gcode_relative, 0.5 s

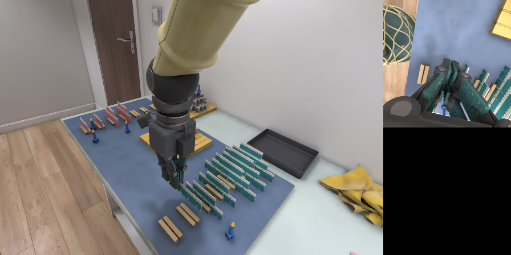R 524 -187 900, -1 0 -100, 85 -53 -1, 1. Camera 232 -288 1229, 83 18 -53, 25 -97 6

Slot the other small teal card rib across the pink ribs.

G91 G1 X62.2 Y14.9 Z45.9 A0.0 B0.0 C0.0 S0.0
